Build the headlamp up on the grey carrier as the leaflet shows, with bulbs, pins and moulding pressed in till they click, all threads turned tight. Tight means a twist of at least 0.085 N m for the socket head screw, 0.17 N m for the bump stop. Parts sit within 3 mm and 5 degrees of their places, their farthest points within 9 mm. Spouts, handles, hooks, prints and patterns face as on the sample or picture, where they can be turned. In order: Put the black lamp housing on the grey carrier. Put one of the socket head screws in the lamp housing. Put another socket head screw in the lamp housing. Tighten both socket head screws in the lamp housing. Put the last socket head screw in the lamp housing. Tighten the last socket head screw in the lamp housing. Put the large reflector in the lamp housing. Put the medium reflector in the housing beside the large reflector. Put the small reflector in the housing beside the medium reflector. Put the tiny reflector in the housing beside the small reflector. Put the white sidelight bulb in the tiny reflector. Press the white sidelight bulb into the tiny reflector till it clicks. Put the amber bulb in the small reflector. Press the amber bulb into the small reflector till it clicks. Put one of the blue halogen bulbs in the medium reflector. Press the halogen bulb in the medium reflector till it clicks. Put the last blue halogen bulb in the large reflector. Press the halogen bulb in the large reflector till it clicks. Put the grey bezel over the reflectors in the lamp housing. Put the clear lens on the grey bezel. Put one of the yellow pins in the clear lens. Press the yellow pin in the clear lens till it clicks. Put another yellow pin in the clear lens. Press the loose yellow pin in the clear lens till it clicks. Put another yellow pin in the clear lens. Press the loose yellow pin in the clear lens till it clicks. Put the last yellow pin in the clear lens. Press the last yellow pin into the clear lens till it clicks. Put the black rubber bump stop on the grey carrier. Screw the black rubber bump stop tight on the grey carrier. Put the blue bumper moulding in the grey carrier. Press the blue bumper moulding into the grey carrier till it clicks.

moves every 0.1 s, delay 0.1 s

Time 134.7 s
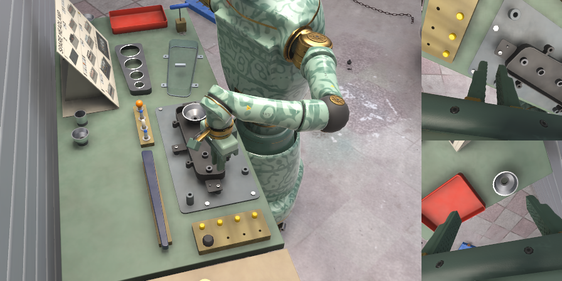C546 R369721678501600505400501507094e437687678 L504732450500600501449499586015e573696461

R485553520498500502500
R493562510498500501500
R498561504498500501500
R500548501498500501500
R500533500
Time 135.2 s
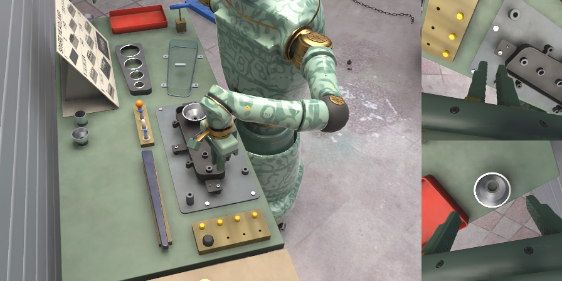C546 R365749682500600500400500506094e437698680 L503732451500600501449499586015e573696461

R500518500499500501500
hold
hold
hold
R500510501
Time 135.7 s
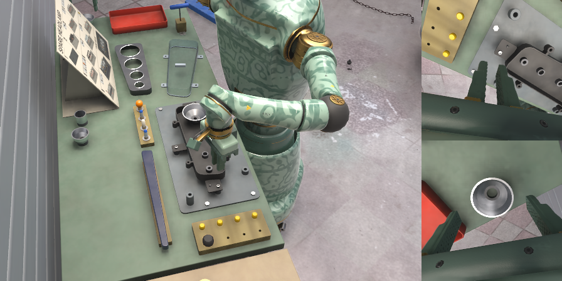C546 R365753682500600499400500506094e437700681 L504732450500600501449499586015e573696461

R500521502
R501525502
R501523501
R501517501
R500511501
